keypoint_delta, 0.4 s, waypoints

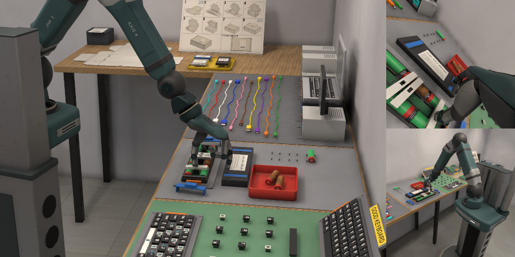R 49 636 1452, -5 99 -9, 99 3 -16, 48, tips 16 2 124, 15 88 125, 6 44 74. Base. Camera 681, 0 35 94, 100 0 0

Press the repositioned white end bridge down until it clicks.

R494517503524503495493498500t498511501i500501500m500500500 B500500500
